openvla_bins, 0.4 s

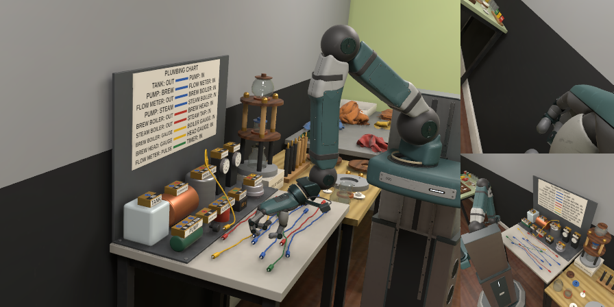R 89 230 1503, -32 93 19, -91 -25 -34, 14, tips 17 26 106, 17 67 108, 6 43 74. Base. Camera 777, 6 -96 -27

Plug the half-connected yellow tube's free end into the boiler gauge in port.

128 128 128 128 128 128 36 128 128 128 128 128 128 128 128 128 135 128 124
